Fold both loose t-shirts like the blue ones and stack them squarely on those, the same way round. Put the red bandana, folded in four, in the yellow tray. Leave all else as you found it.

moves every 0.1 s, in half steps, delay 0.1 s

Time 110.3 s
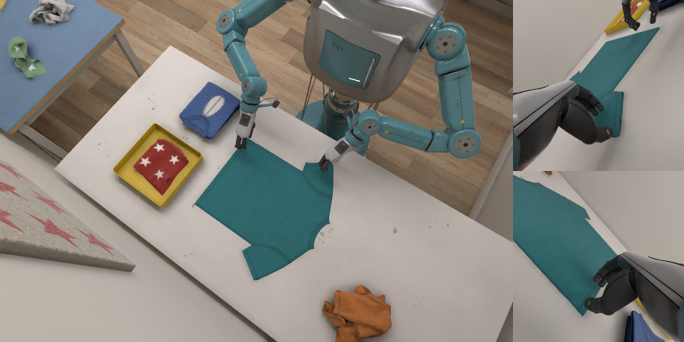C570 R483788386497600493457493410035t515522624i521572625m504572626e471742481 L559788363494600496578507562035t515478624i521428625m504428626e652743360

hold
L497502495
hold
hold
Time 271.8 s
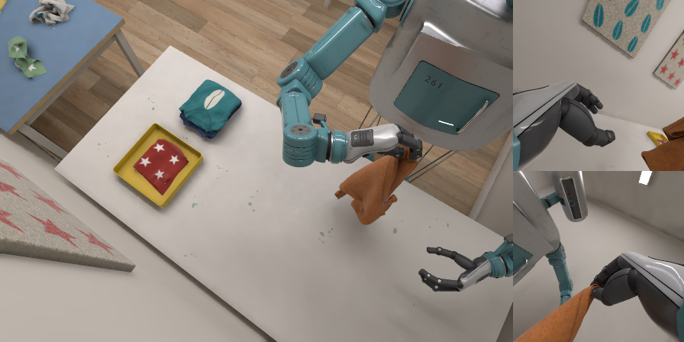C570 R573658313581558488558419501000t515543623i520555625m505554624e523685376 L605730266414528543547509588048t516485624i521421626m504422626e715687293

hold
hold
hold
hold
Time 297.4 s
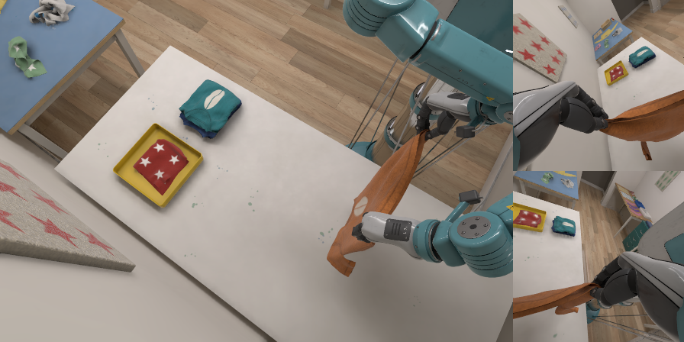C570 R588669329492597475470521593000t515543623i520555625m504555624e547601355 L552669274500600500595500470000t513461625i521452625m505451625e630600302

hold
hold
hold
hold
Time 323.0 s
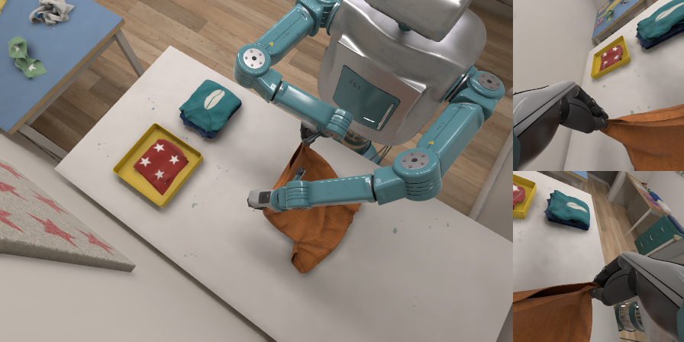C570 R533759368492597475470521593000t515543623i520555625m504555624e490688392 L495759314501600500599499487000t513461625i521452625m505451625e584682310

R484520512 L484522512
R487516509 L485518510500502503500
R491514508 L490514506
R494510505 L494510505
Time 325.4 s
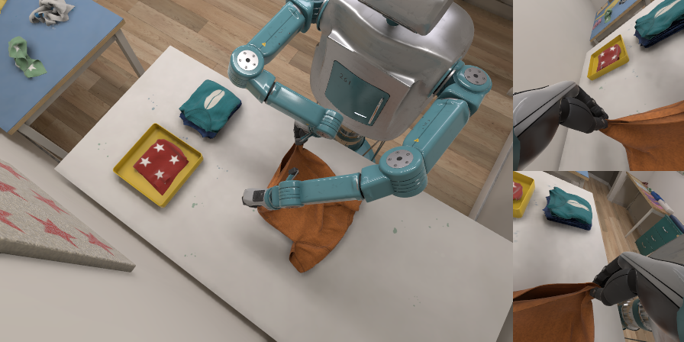C570 R529764371492597476470521593000t515543623i520555625m504555624e487692393 L492764316500600500599500486000t513461625i521452625m505451625e580684313

R525500480 L525500480 B501485500
R525500480 L525500480 B501484500
R525500480 L525500480 B501484501
R527500479 L525500480 B501484501
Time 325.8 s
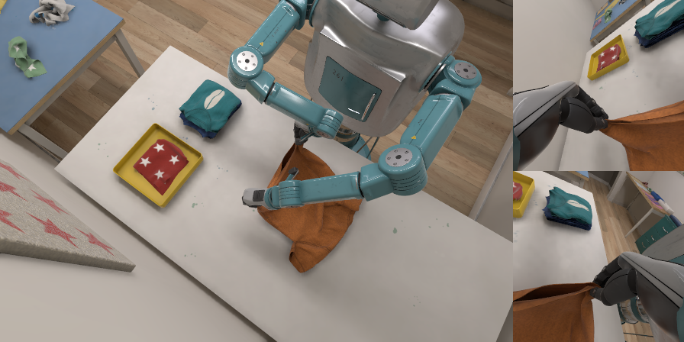C570 R529764370492597476470521593000t515543623i520555625m504555624e487693393 L492764316500600500599500486000t513461625i521452625m505451625e579683314

R528500481 L525500480 B501484500
R527500482 L527500479 B501483500
R525500480 L527500482 B501484501
R525500480 L524500482 B501485501
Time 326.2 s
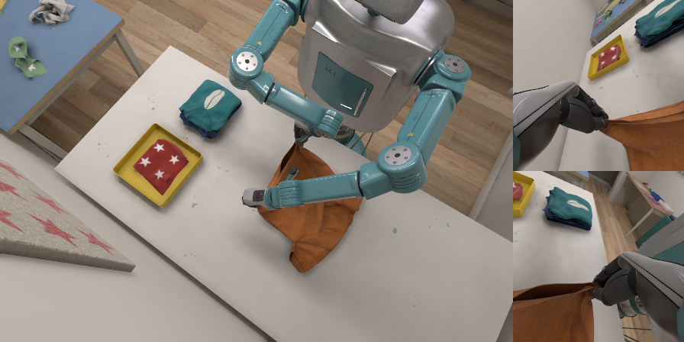C570 R529764371492597476470521593000t515543623i520555625m504555624e487694394 L492764316500600500599500486000t513461625i521452625m505451625e579683315

R525500480e527496485 L525500480 B501485500
R522500483 L524500482 B501485500
R521500484 L521500484 B501486501
R521500484 L518500487 B501488501
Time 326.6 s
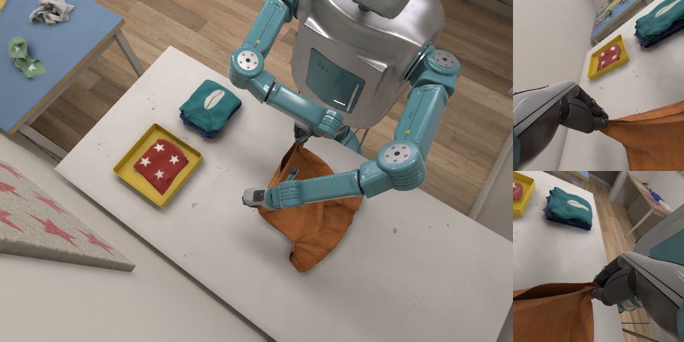C570 R529764371492597476470521593000t515543623i520555625m504555624e487694395 L492764316500600500599500487000t513461625i521452625m505451625e578683316

R519500486 L519500486 B501489500
R516500488 L518500487 B501490500
R513500491 L515500490 B501491500
R513500491 L512498492 B501492500
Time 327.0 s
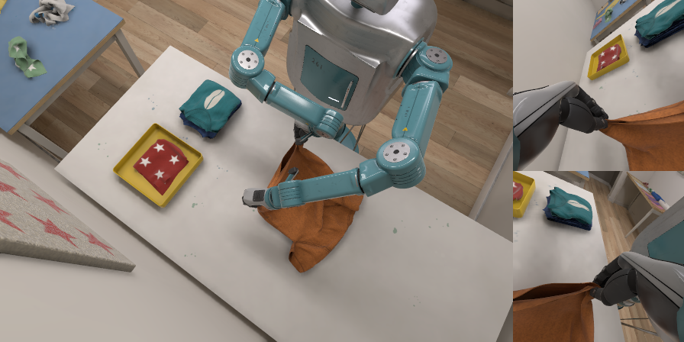C570 R529764371492597476469521593000t515543623i520555625m504555624e487695396 L492764316500600500599500487000t513461625i521452625m505451625e578683318

R511500491 L509498492 B500494500
R508500493 L508500493 B500496500
B500497500
R503500497 L503500497
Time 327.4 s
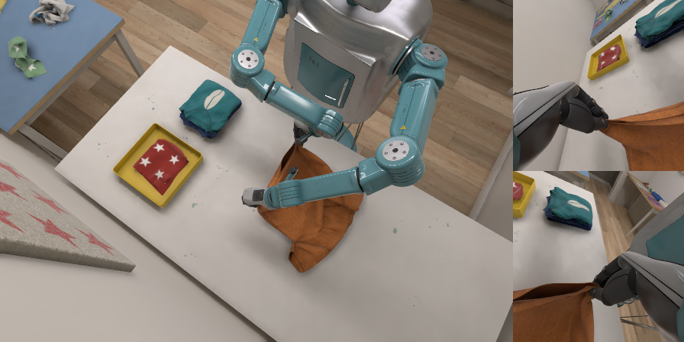C570 R529764371492597476469521593000t515543623i520555625m504555624e487695396 L492764316500600500599500487000t513461625i521452625m505451625e578683318

hold
hold
hold
hold
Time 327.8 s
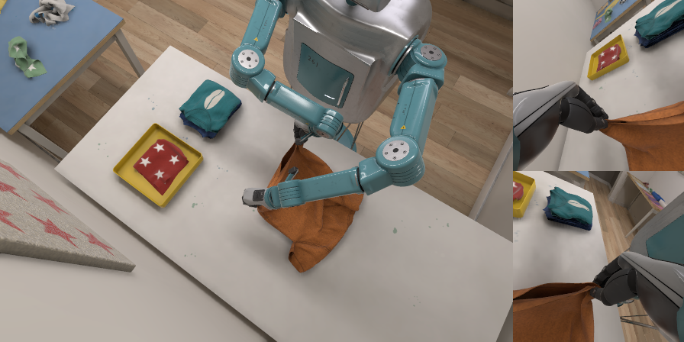C570 R529764370492597475469521593000t515543623i520555625m504555624e488695396 L492764316500600500599500487000t513461625i521452625m505451625e578683318

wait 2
R500498500
L500498500
R500498500e496506498 Le503500497
Re493512495 L500498500e503504495
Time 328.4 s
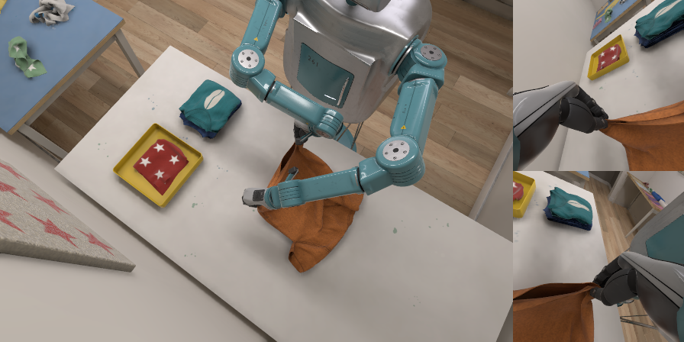C570 R529764370492597475469521593000t515543623i520555625m504555624e487695396 L492764316500600500599500487000t513461625i521452625m505451625e578683318

Re492516494 Le505506493
Re491518492 Le506506492
Re491520492 Le506508492
Re492522491 Le506510492
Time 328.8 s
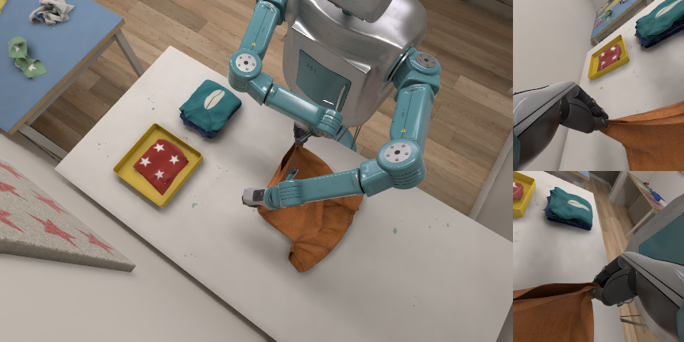C570 R529764371492597475469521593000t515543623i520555625m504555624e485699394 L492764316500600500599500487000t513461625i521452625m505451625e579684317

Re493520492 Le506510495
Re493520492 Le506510495
R500500500e495516494 L500500500e505510496
R500504500e496514495 Le502510496
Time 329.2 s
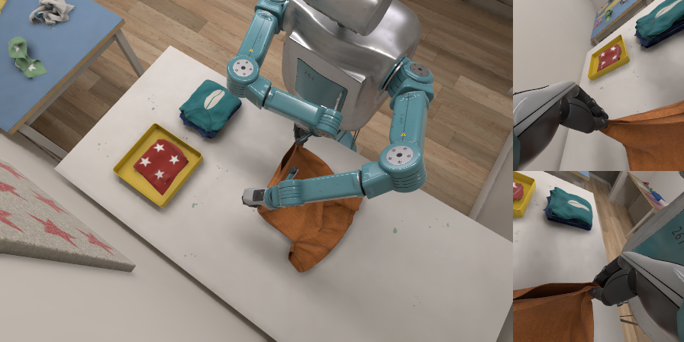C570 R529764371492597475469521593000t515543623i520555625m504555624e484703393 L492764316500600500599500487000t513461625i521452625m505451625e581686315

Re497508497
hold
hold
hold
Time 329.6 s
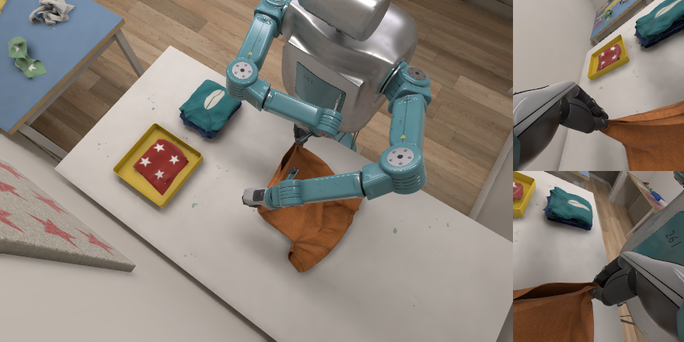C570 R529764370492597475469521593000t515543623i520555625m504555624e483704393 L492764316500600500599500487000t513461625i521452625m505451625e581687315

hold
R500500500
L500502500
hold
R497504503 L497504503
R492506507 L492506507
R488510510 L487510509
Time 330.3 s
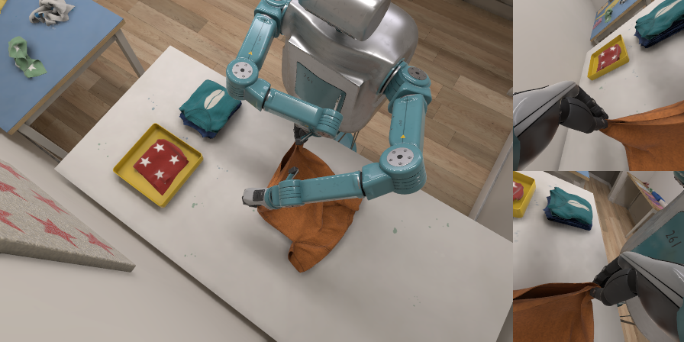C570 R529764371492597475469521593000t515543623i520555625m504555624e483705393 L491764317500600500599500487000t513461625i521452625m505451625e580687315

R485514513 L484512512500502500500
R482516516 L479516516
R478518517 L476520518
R475520519 L473522518
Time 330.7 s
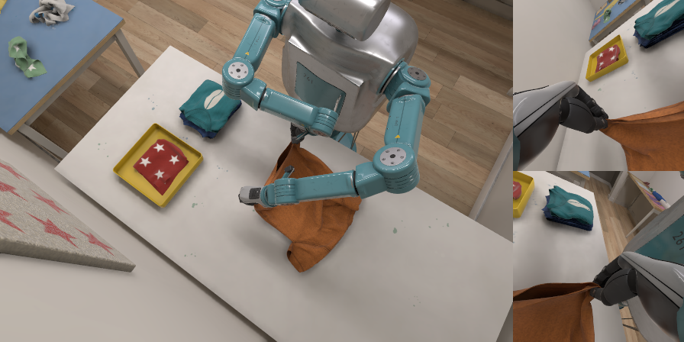C570 R525767374492597475469521593000t515543623i520555625m504555624e478706395 L487767320500600500599500486000t513461625i521452625m505451625e575689317

R476520521e472532514 L473520518500502500500
R477520520e473536515 L476520518
R477522520 L476520518500502500500
R477522520 L476520518
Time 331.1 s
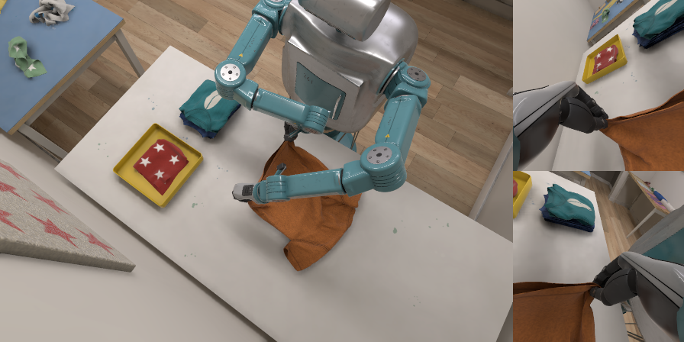C570 R520772378492597475469521593000t515543623i520555625m504555624e473712398 L482772323500600500599500485000t513461625i521452625m505451625e569692319

R477522520e479500513 L476522518
R476520518e479494513 L475522517500502500500
R477520520e478498514 L475522517
R477522520502498499500 L476522518498502501500
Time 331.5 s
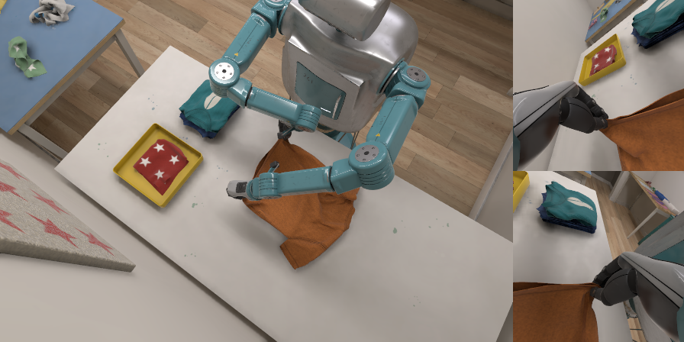C570 R515776382492597475469521593000t515543623i520555625m504555624e468712401 L477776327501600500599500483000t513461625i521452625m505451625e563696321

R477522520 L478522517498502501500
R479522518503496500500 L478524517500504500500
R478522517503496500500 L476524515
R478522517503496497500 L476524515500504500500
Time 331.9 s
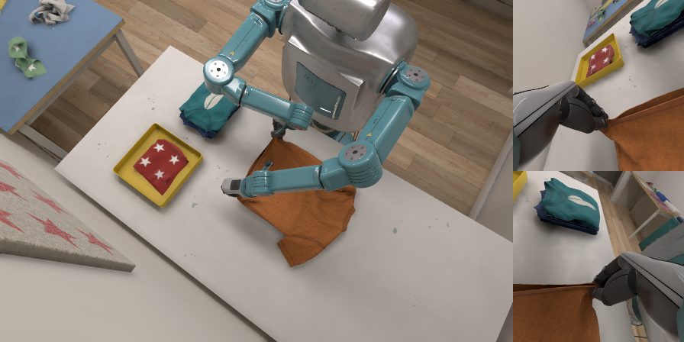C570 R511781386493597476467520592000t515543623i520555625m504555624e464714404 L472781331500600500598500481000t513461625i521452625m505451625e558700324

R477522520503496497500 L475522517
R477524520502494499500 L478524517500504500500
R479522518502494499500 L478524517
R482520516502496499500 L481522514500502503500
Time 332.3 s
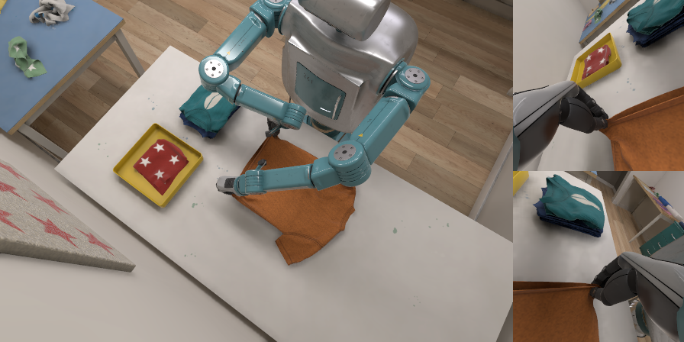C570 R506786390495597478464519591000t515543623i520555625m504555624e459717408 L467786334501600500598499479000t513461625i521452625m505451625e553706327

R483518514503496500500 L482518513500502503500
R486516512503498500500 L485516510500502500500
R488514510502498499500 L487514509500502500500
R491510508 L491512505500502500500
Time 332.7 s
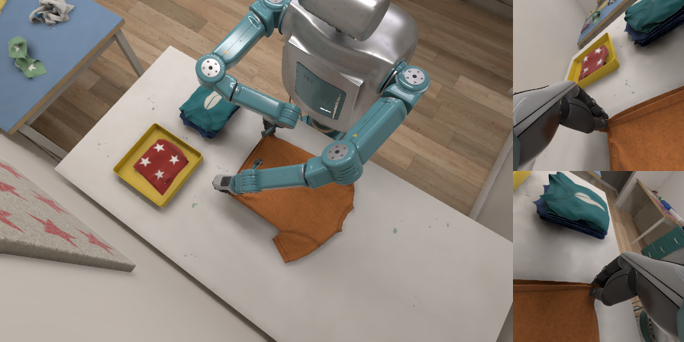C570 R503790393496598479463518591000t515543623i520555625m504555624e457718411 L463790337500600500597500477000t513461625i521452625m505451625e550711329

R494506505 L493508504
R497504503
hold
hold
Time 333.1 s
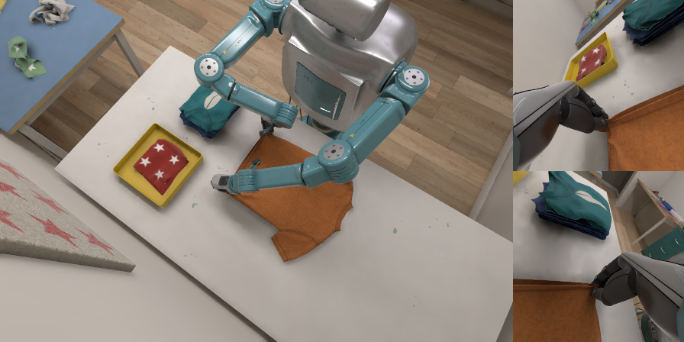C570 R501791394497598479462518591000t515543623i520555625m504555624e456719411 L462792338500600500597500477000t513461625i521452625m505451625e549712330

hold
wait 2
R498504501 L497504503
R497510505 L494510502
R495512507 L493512504
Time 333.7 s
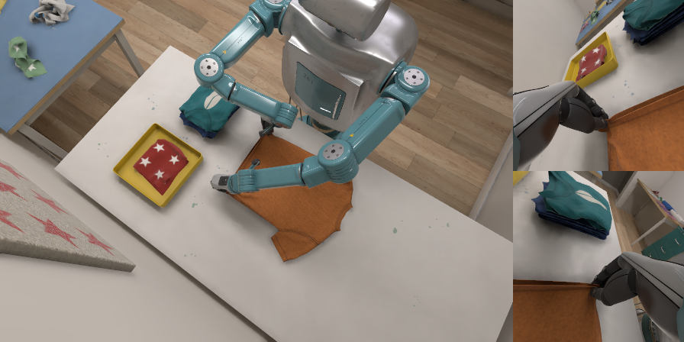C570 R501792394497598479462518591000t515543623i520555625m504555624e456719412 L461792338500600500597500477000t513461625i521452625m505451625e549713331

R495510507 L493512504t504477491
R498506507t502509496i500492496m500497499 L494508502t504483494i499509496m499503498
R501504507t501499500i500499499m500502501 L494502502t503491497i500501499m499500499
R501500507t501492501i500504500m500504501 L493498501t502503499i500490501m499491500
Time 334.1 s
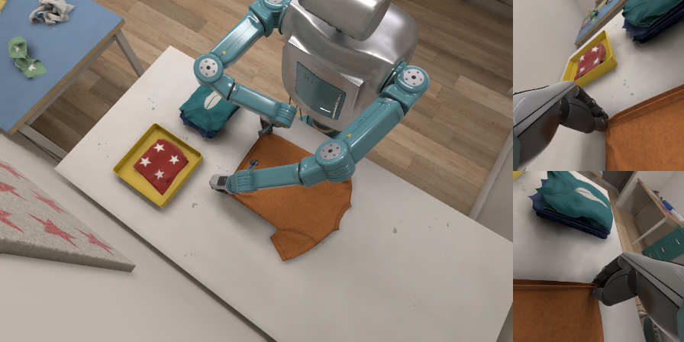C570 R501794396497598479462518591000t515543623i521555625m504555624e455720413 L460794338500600500597500477000t513461625i521452625m504450625e548715332

R500500506t501491502i500504501m500505501 L494500502t503498499i500495500m500497500
R498500504t501489502i500508501m500506501 L494500502t503503499i500490499m500492500
R498500504t500494501i500504500m500503500 L494500502t501502500i500494499m500497500
R497498505t500495500i500505500m500505500 L496498501t500508500i500491500m500493500
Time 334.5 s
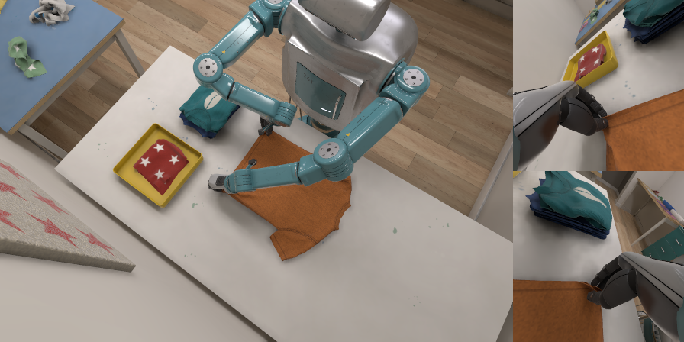C570 R500794397497598479462518591015t516532625i521562625m504561625e455720413 L459794339500600500597500477005t515463624i521443624m504442625e547716333

R497498505t500499500i500501500m500502500 L497498503t500504501i500497501m500497501
R495500504t500496500i500505500m500505500 L496498501t500508500i500493501m500493500
R495500504t500498500i500502500m500502500 Lt500503500i500498500m500497500
R495498504t500494500i500506500m500505500 L498498501t500508500i500493500m500492500e503508497
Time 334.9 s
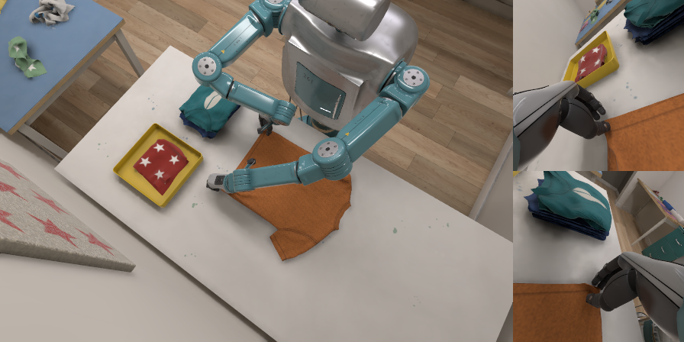C570 R500793398497598479462518591022t515529624i521566625m504566625e454720414 L458794339500600500597500477019t515470624i521436625m504436625e546716334

R495496504502500499500t500498500i500502500m500502500 L500496500t500502500i500499500m500498500e505508496
R494490502502504499500t500495500i500504500m500504500 L502490499500502500500t500506500i500494500m500494500
R493482501503506497500t500498500i500501500m500502500 L500482500500504500500t500502500i500498500m500499500
R493474501503508497500t500496500i500503500m500503500 L500472500500504500500t500504500i500496500m500496500
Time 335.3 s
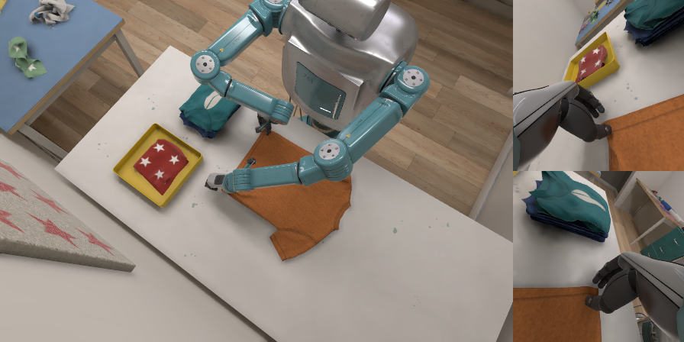C570 R498791398498598480464518592030t515524624i521569625m504569625e453719416 L458791339500600500597500475029t515475624i521431625m504431625e547716333

R492466499504508499500t500498500 L500466500500504500500m500498500
R489464499504512499500t500498500i500503500m500502500 L501462502t500503500i500497500m500497500
R489464496503516497500 L501462502500502500500
R488466495502526496500t500499500i500501500m500501500 L504466499500504500500
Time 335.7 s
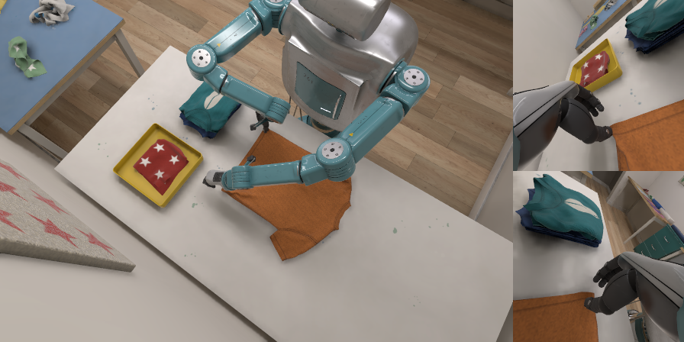C570 R496784398498599483473516595035t515522624i521572625m504572625e450715418 L458784339500600500596500473034t515478624i521428625m504428625e548711331

R486468496500534494500 L507468496500504500500
R483468493500538494500e480480528 L513468494500504500500
R484466490500540494500e481478527 L516466491500504500500
R484466488502540493500 L522468489
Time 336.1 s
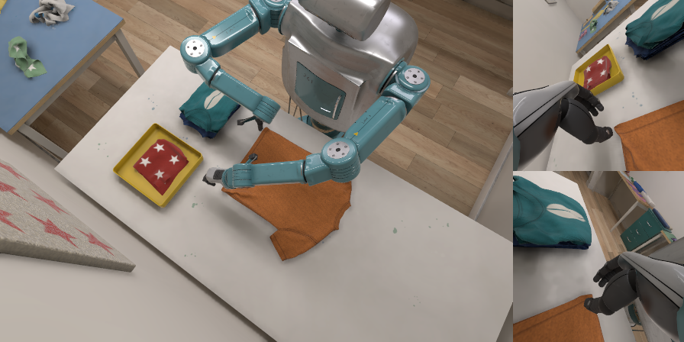C570 R493777397497599484500516599035t515522624i521572625m504572625e446711423 L461777338499600500595501470035t515478624i521428625m504428625e551706329

R480466486502540493500 L527468485502504499500
R477464486500538494500 L530468482
R477464483500538494500 L530468482500504500500
R478468484500534494500 L529470485
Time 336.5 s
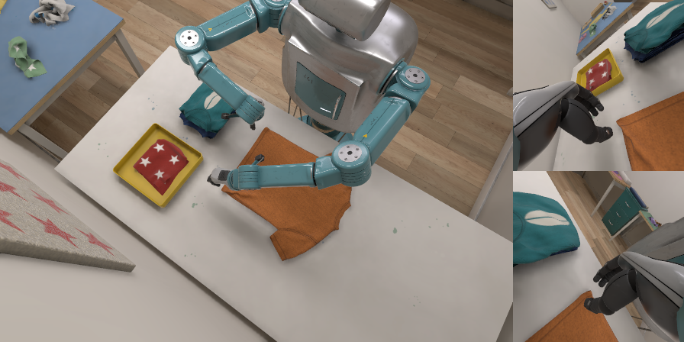C570 R489769394498599486529514595035t515522624i521572625m504572625e443708429 L467770335500600500595500468035t515478624i521428625m504428625e557701324

R483474486500528494500 L525474486500502500500
R485480489499522496500 L519482489
R488484492500516497500 L516486491502502499500
R493492495500508500500
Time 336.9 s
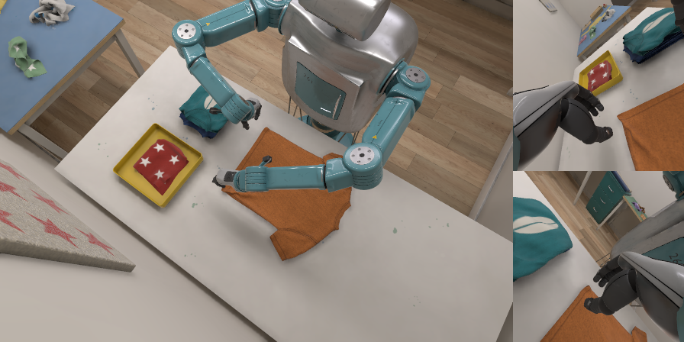C570 R485764391499599486545513588035t515522624i521572625m504572625e441707433 L471766332500600500594500467035t515478624i521428625m504428625e562698321

hold
R500500500500500500500
hold
B499500500
B492501504
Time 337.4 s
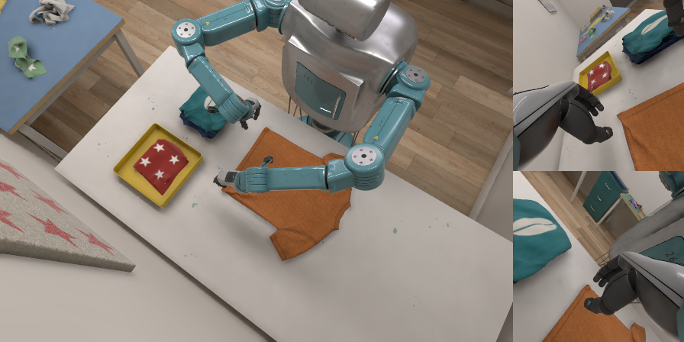C570 R485764391498599486546513588035t515522624i521572625m504572625e441707433 L471765332500600501594500466035t515478624i521428625m504428625e562698321

B478503510
B462504516
L507494505498500501500 B451505521
B445506524
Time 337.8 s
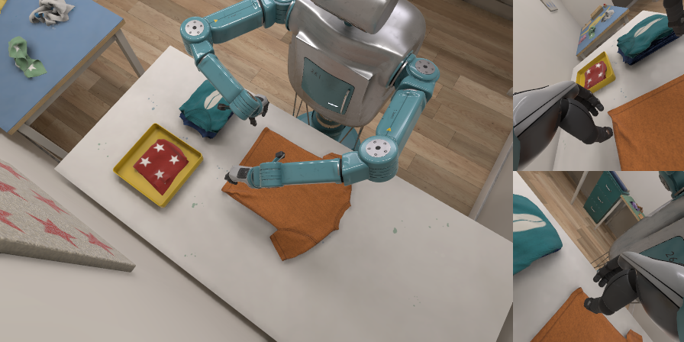C570 R498764398499599486542513590036t515522624i521572625m504572625e452707437 L487765338500600500596500471035t515478624i521428625m504428625e578698331

B445506524
B451505522
B461504517
L496502498 B474503511
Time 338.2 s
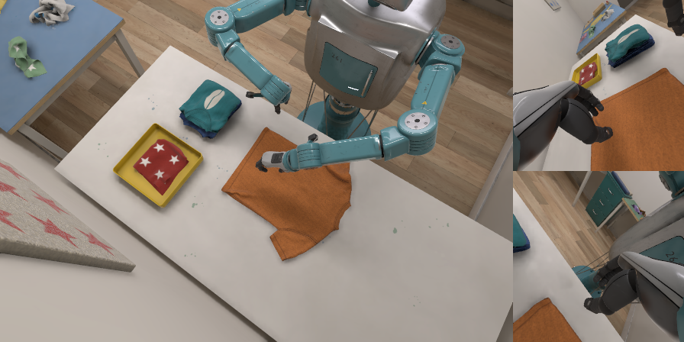C570 R517764409500599486536513592036t515522624i521572625m504572625e468707445 L510765348499600500597501477035t515478624i521428625m504428625e601698347

hold
hold
hold
hold
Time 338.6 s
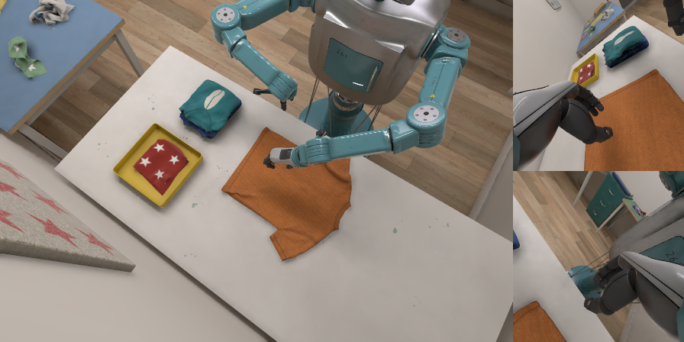C570 R518764409500599486535513593036t515522624i521572625m504572625e470707446 L512766349500600500598500478035t515478624i521428625m504428625e604698349

hold
hold
hold
R500498500 L500498500
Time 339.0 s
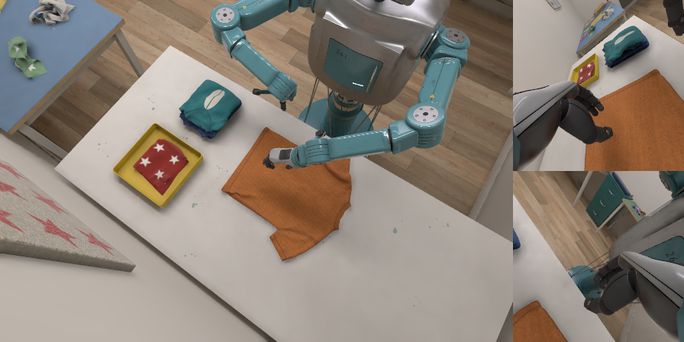C570 R519764409500599486535513593036t515522624i521572625m504572625e470707446 L512765349500600500598500478035t515478624i521428625m504428625e603698349

R501488502e502534503 L501486502e501488504
R501470502e510556508 L501468502e501472509
R500460500e518550509 L500456500e500460514
R500458500498500501500e526532506 L500458500e498460516
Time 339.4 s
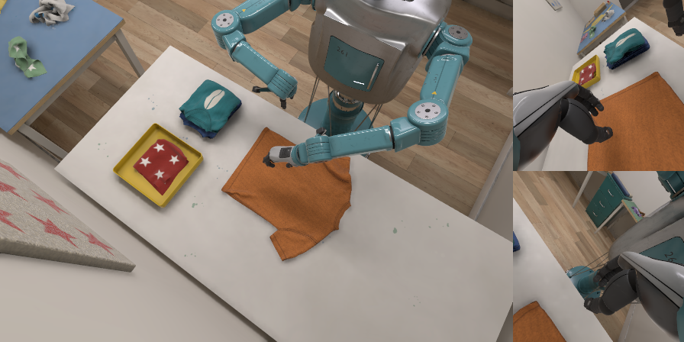C570 R519758410500599486535513593036t515522624i521572625m504572625e472715447 L512759349500600500598500478035t515478624i521428625m504428625e604693350

R500468500e525524505 L500470500e496470512
R499484498e516514502 L499486498e497484507
hold
L499502498
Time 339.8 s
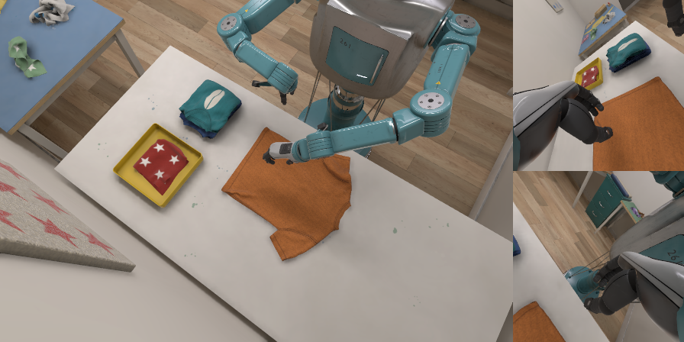C570 R519754409500599486535513593036t515522624i521572625m504572625e475718448 L512755349500600500597500478035t515478624i521428625m504428625e603689352

hold
R501498502502500499500
hold
R497502499500506500500
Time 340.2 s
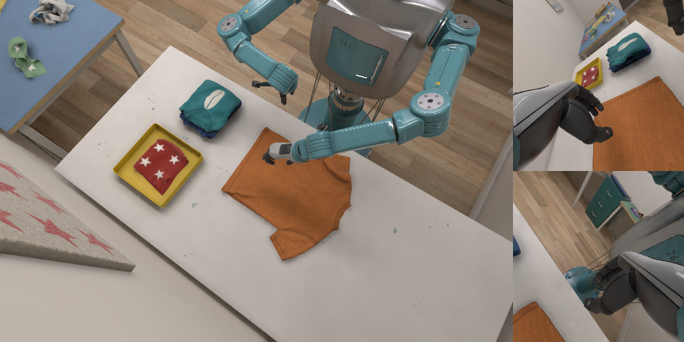C570 R519754410500599486535513593036t515522624i521572625m504572625e475718448 L512755349500600500597500478035t515478624i521428625m504428625e603689352

R493502497500512500500e491492511
R488502496502520499500e487482513
R485504496502526496500e484476518
R482506495502530496500e481476522
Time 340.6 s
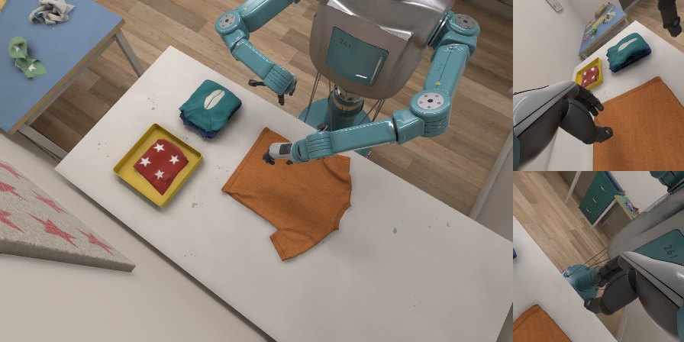C570 R517755409499599487548511587036t515522624i521572625m504572625e473715450 L512755349500600500598500478035t515478624i521428625m504428625e603689352

R482506495502532496500e481476525
R482506495502534496500e484486526
R482504495502534496500i500499500m500499500e486496526
R482506495502534496500
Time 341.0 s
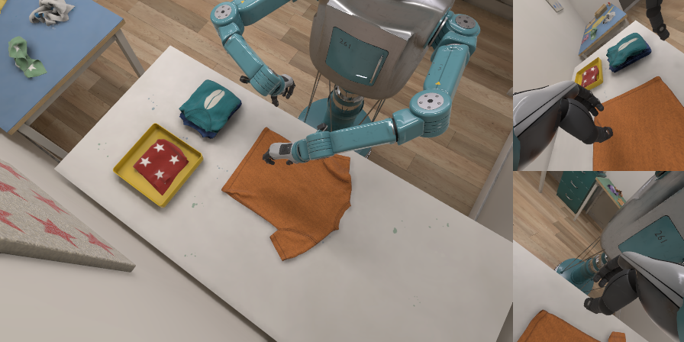C570 R513756408499599489568508573035t515522624i521572625m504572625e470712455 L512755349500600500598500478035t515478624i521428625m504428625e603689352

R482506495502536496500
R482508495501536497500
R484508494501534497500t500501500
R485508496502534496500
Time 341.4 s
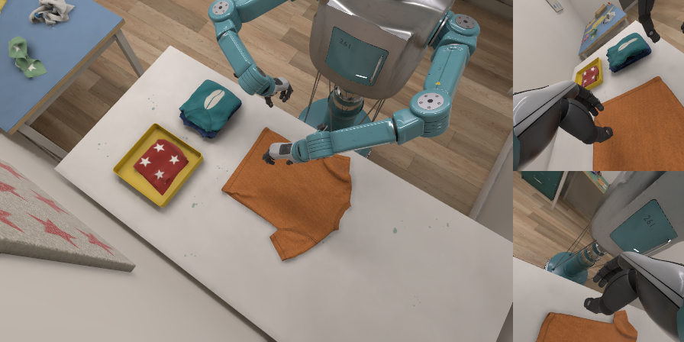C570 R509757407499600491584506553035t515522624i521571625m504571625e468713460 L512755349500600500598500478035t515478624i521428625m504428625e603689352

R485506496502534496500
R485506496502534496500
R487508495502534496500i500499500
R488510493502534496500
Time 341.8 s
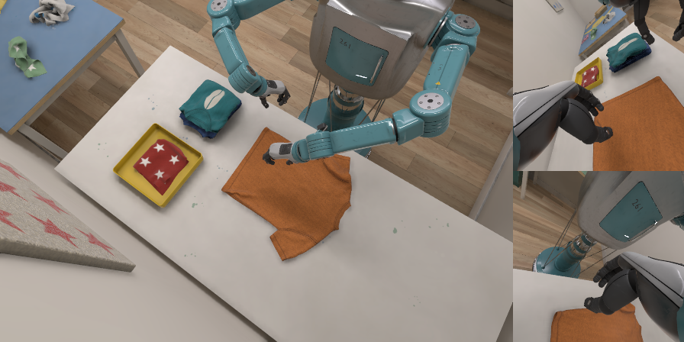C570 R506759406500600493595502530034t515523624i521571625m504571625e466715466 L512755349500600500598500478035t515478624i521428625m504428625e603689352

R489508495502534496500
R489508495502534496500e492498527
R489508495501534497500m500499500
R491508494501534497500
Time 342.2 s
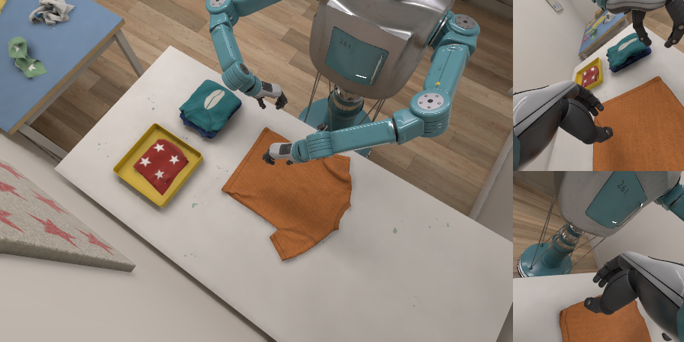C570 R504761405501600494600500506033t515523624i521571625m504571625e465715471 L512755349500600500598500478035t515478624i521428625m504428625e603689352

R492510496502534496500
R494510495502534496500
R494508495502536496500
R497508495501534497500
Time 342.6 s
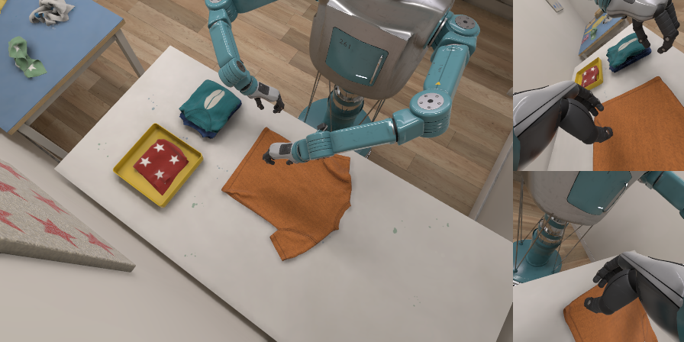C570 R502763403502600496598497480033t515522624i521571625m504570625e464716476 L512755349500600500598500478035t515478624i521428625m504428625e603689352

R495510496499534498500
R497510495499534498500
R497510495499534498500
R497510495499536498500
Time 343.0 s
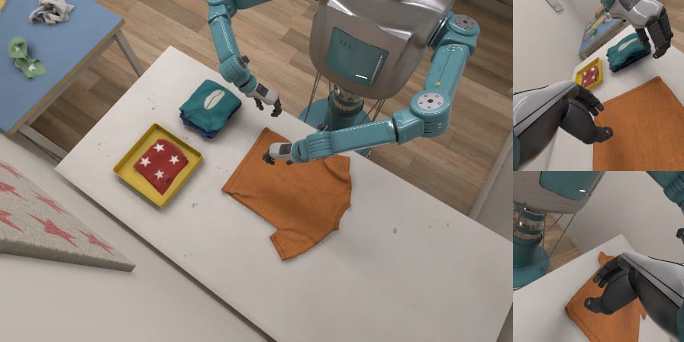C570 R502765402502600495590496456033t515522624i521571625m504570625e464716482 L512755349500600500598500478035t515478624i521428625m504428625e603689352

R498512497499536498500e497492528
R498512497499534498500
R497510495497534499500
R497512495499534498500
